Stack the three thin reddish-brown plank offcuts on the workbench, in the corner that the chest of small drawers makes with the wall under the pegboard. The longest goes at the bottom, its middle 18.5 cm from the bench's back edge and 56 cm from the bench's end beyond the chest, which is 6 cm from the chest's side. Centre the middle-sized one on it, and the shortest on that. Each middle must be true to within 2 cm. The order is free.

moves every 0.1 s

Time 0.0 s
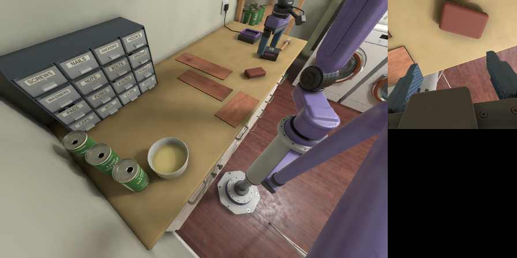C555 R584584422500600500576500565094e601500362

hold
R495502499500497500500
R488505498500492500500
R481508498500487500500
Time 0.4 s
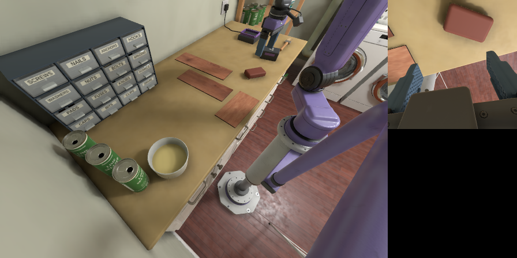C555 R580585421500600500571500571094e600500363

R477509497500483500500
R475510497500482500500
R474510497500482500500
R473510496500482500500
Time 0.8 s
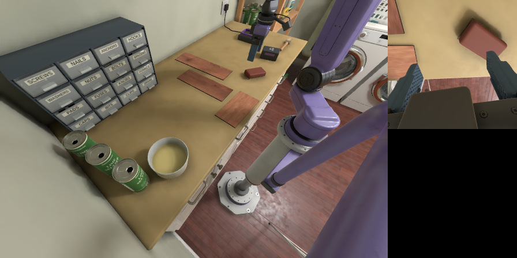C555 R569590420501600500549500587094e596501366

R474510496500482500500
R474510497500482501500
R474511497500482501500
R474511497500482500500
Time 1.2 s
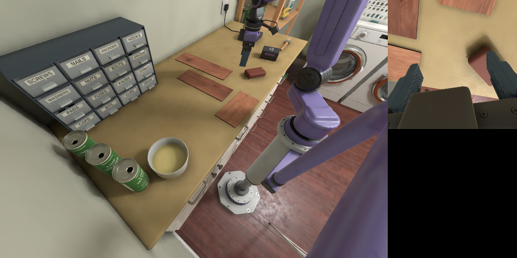C555 R557595418500600500522500597094e590502370

R474510497500482500500
R474510497500482500500
R474510496500482500500
R474510496500482501500
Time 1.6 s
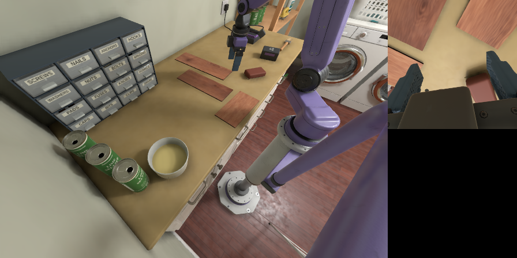C555 R546599417500600500494500600094e582504374

R474510497500482501500
R474510497500482500500
R474510497500482500500
R475510497500482500500
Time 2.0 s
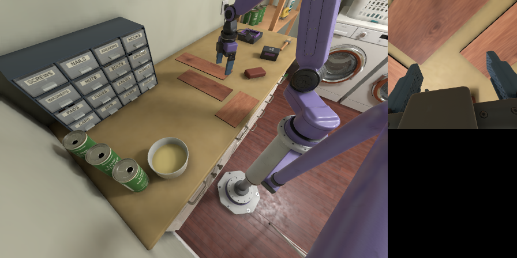C555 R534604416500600500466500594094e574506377

R474510496500482500500
R474511496500482500500
R474511497500482500500
R474510497500482501500
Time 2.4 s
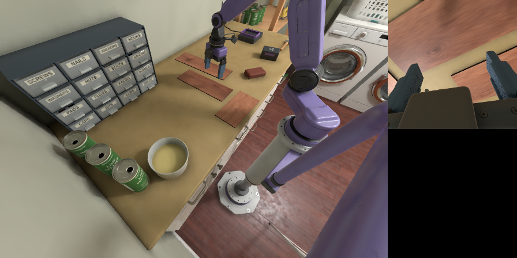C555 R522608414501600500441500581094e565510379

R474510497500482501500
R476509497500484500500
R480508497500486500500
R487505498500491501500
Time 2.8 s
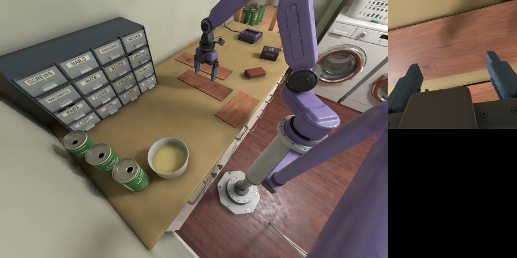C555 R512613413500600500424500565094e556515381

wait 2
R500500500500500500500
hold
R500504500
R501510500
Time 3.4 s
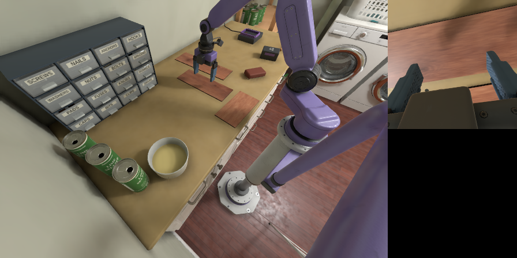C555 R512614413500600500423500564094e555516382

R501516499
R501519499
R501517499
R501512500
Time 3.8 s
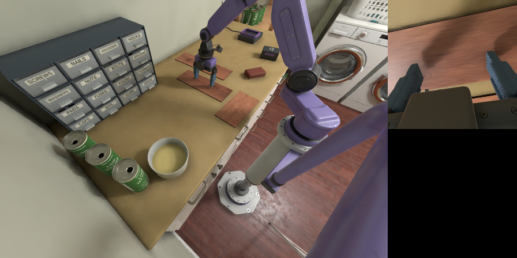C555 R513621412500600500423500564094e553518383

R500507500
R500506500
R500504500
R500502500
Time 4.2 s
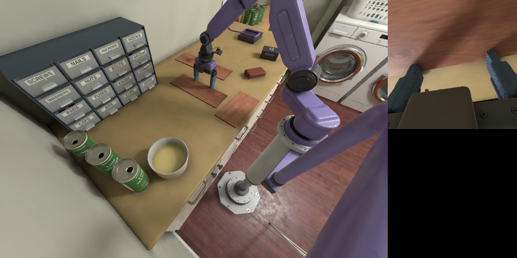C555 R513623413500600500423500564094e552519384

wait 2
R500494500
R498487497500499500500
R490486487
R482490477
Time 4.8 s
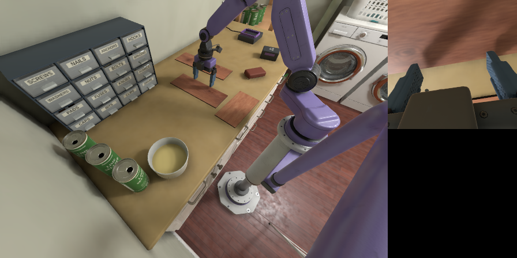C555 R511619410500600500423500564094e552517381

R481499475
R485507480
R491510489
R497510496
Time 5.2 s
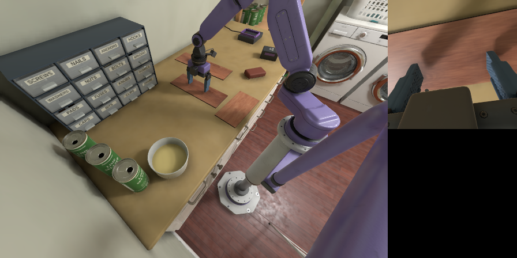C555 R504621402500600500423500564094e547518377

R500508500
R500507500
hold
hold
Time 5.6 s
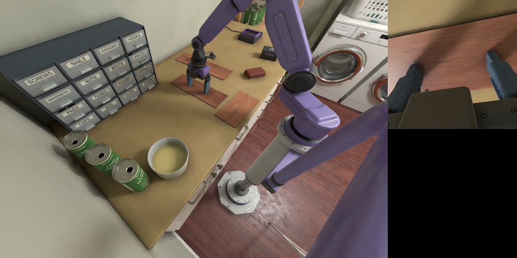C555 R504623402500600500423500564094e546519378

R493502496500502500500
R485503491500504500500
R475503483500507500500
R468504476500510500500
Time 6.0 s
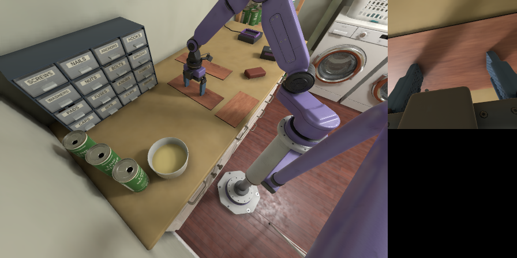C555 R497623398500600500427500568094e542520376

R467504469500511500500
R471504464500512500500
R479504457500513500500e486503478
R488504453500513500500
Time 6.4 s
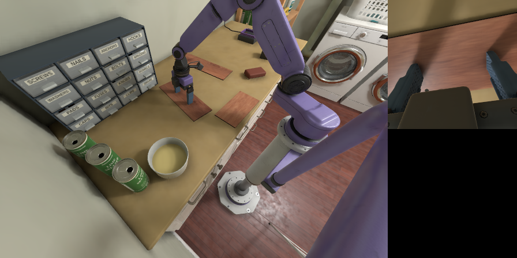C555 R485623380500600500443500582094e533521365

R499504452500511500500
R509504452500510500500
R517504454500509500500
R522504455500507500500
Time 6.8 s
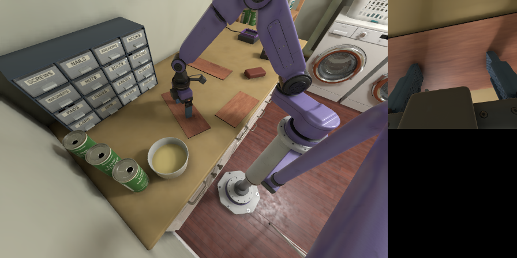C555 R488623363500600500454500589094e534517357

R525504456500507500500
R527504457500507500500
R527504459500506500500
R527504459500506500500
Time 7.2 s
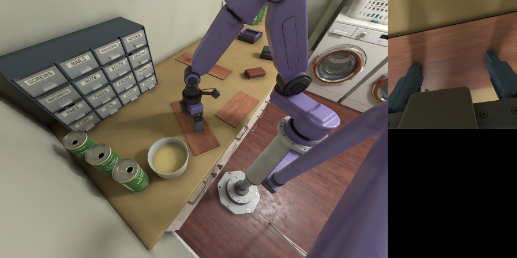C555 R498623344500600500463500593094e539512347

R526504459500506500500
R524504461500506499500
R519504470500505499500
R513504479500503500500
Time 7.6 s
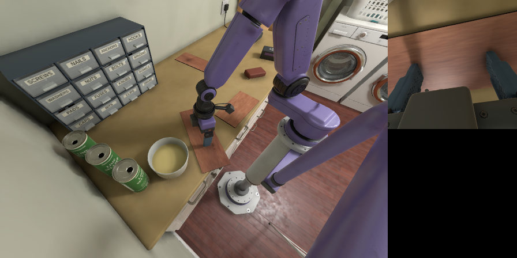C555 R508623328500600500471500596094e543509338

R507504489
hold
hold
R501496502
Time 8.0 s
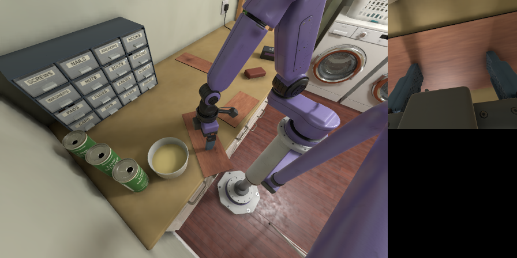C555 R509623326500600500472500596094e543509337

R502488507
R501485523500498500500
R501487539500495500500
R502490548500493500500
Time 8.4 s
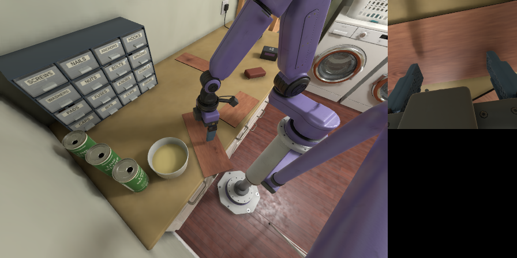C555 R510618335500600500468500595094e549506343

R502493552500493500500
R502494554500493500500
R502494554500492500500
R502494553501492500500
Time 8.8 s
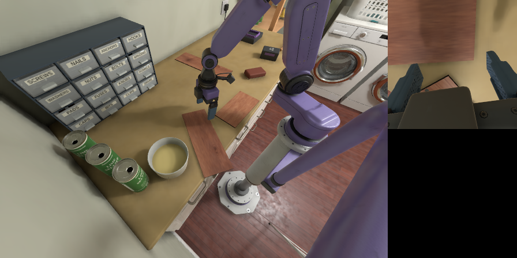C555 R511615359500600499458501591094e554506355

R502494553501493500500
R502495553501493500500
R502496553501492500500
R502497554500492500500
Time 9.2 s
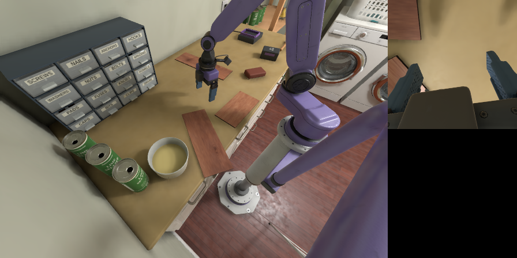C555 R512612383500600500447500585094e557508366

R502497553500493500500
R502497553501493501500
R502498553501493501500
R502500553501493500500
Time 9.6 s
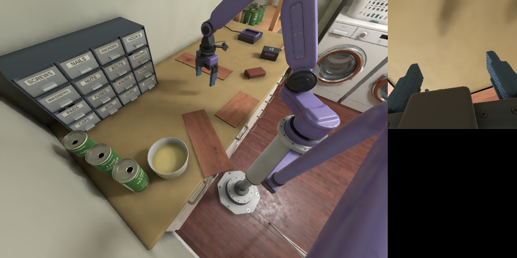C555 R513611407500600500438500579094e557512377

R502500554501492500500
R502500553500492500500
R502501553500493500500
R502502553501493500500
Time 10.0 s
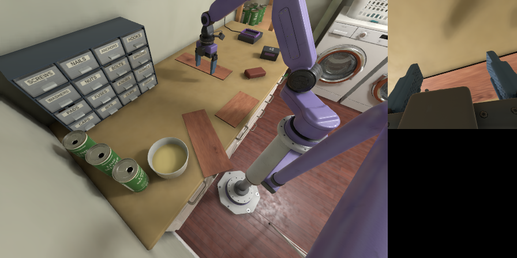C555 R514611430500600499430501571094e556520390

R502502554501493500500
R501501551501493500500
R501501547501494500500
R501501536500495501500
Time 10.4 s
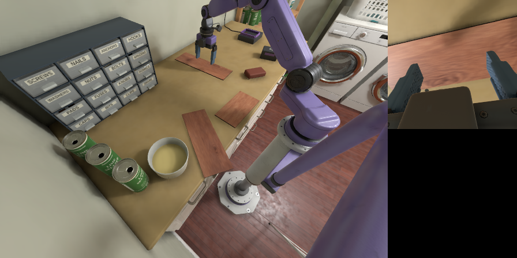C555 R515612453501600500423501563094e554532403

R501500523500497501500
R500500512501499500500
hold
hold
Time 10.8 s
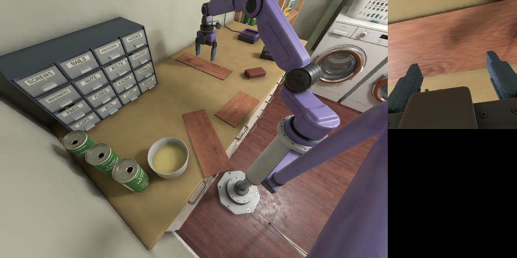C555 R516612459500600500421500561094e553537406

hold
R499505500
R499512500
R500519500
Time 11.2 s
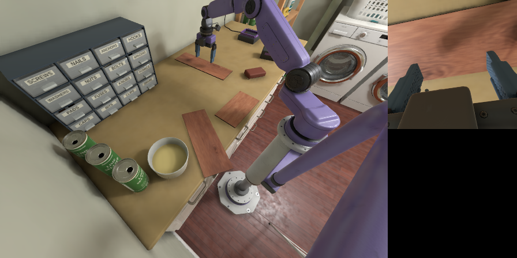C555 R515616459500600500421500561094e553538407

R501522500
R500517500
R500511500
R500508500
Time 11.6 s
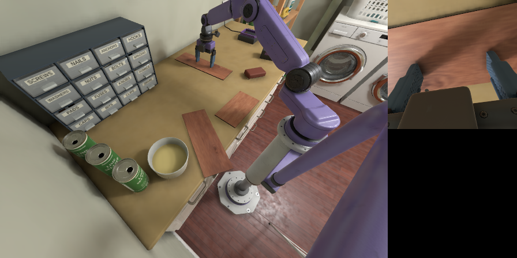C555 R516623459500600500421500561094e552541408

R500506501
R500504500e502505501
hold
hold
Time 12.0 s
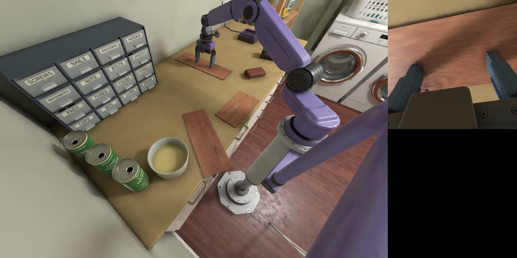C555 R516623460500600500421500561094e553542408

hold
R494504495
R486504489
R475504480500500500500
R470504475500501500500
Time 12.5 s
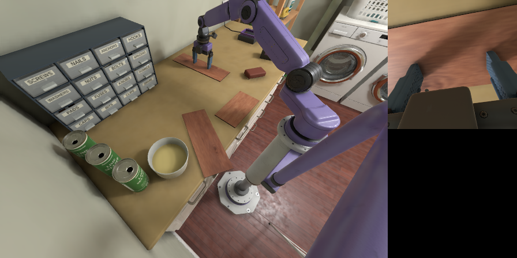C555 R510623455500600500421500561094e549542406

R464504471
R463504469
R462504468500501500500
R461504468
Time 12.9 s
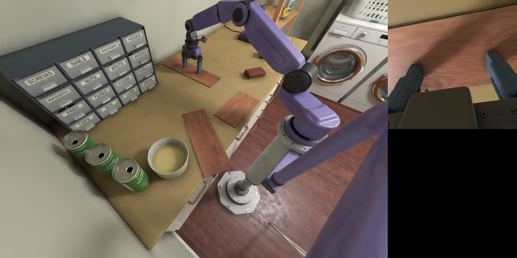C555 R494623443500600500422500562094e540542399

R461504467
R462504467
R463504469
R465504471500501500500
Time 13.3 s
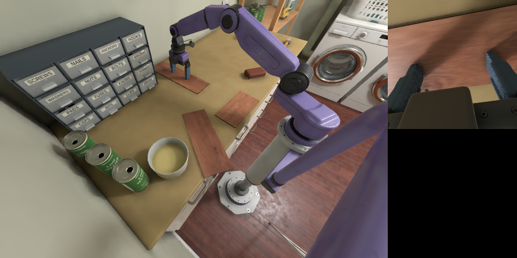C555 R478623430500600500422500563094e529544392

R473504477
R482504484
R490504491
hold
